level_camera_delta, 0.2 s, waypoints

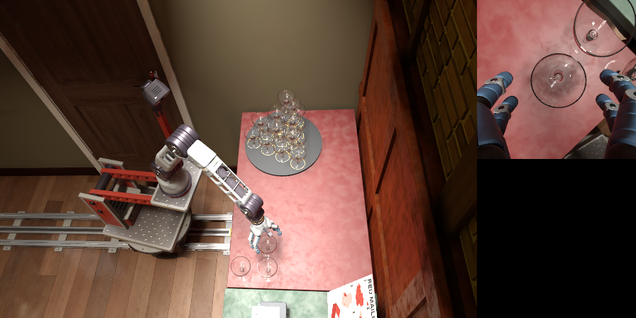R -105 1709 714, 16 97 -20, -78 0 -62, 111, tips 19 -64 147, 18 63 147, -18 64 147, -18 -64 147. Base. Camera 1852, -11 82 56, 99 13 0

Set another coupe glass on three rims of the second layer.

R501501493499501500501t500500500i500500500m500500500r500500500 B500500500
